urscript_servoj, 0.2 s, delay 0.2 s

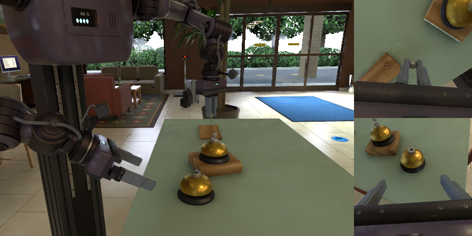R joints 57 63 -125 127 20 -14 -137, 314 -44 92, 42 72 -56, 87 -50 0, 110. L joints 87 102 -111 136 -73 -17 -71, 248 361 131, 0 1 -100, -22 -97 -1, 14. Torso joints 863. Base. Camera 694 -385 352, -61 75 -26, 78 63 -2
servoj([0.9888, 1.1051, -2.1807, 2.2106, 0.3442, -0.2480, -2.3911]) # right
rq_move(0) # right
servoj([1.5238, 1.7804, -1.9355, 2.3751, -1.2686, -0.2946, -1.2458]) # left
rq_move(224) # left
set_torso([0.863])
set_base([0.000, 0.000, 0.0000])

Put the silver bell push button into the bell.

servoj([0.9857, 1.1031, -2.1818, 2.2070, 0.3476, -0.2457, -2.3927]) # right
servoj([1.5873, 1.4004, -1.8788, 2.4266, -1.3761, -0.2240, -0.7896]) # left
rq_move(255) # left
set_torso([0.865])
set_base([0.000, 0.000, 0.0001])
